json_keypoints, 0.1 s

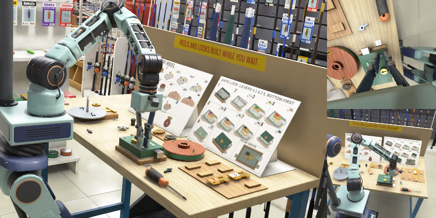R 295 -266 936, -1 -1 -100, -100 -7 1, 17. Base. Camera -475 -1557 1480, 53 81 -27, 85 -52 9
{"arm": {"points": [296.3, -264.9, 1056.2, 313.8, -264.4, 936.0, 276.7, -267.2, 936.3]}, "base": [0.0, 0.0, 0.000]}

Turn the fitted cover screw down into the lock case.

{"arm": {"points": [296.0, -264.9, 1055.8, 311.1, -255.4, 935.7, 279.9, -275.6, 935.9]}, "base": [-0.1, 0.1, 0.000]}
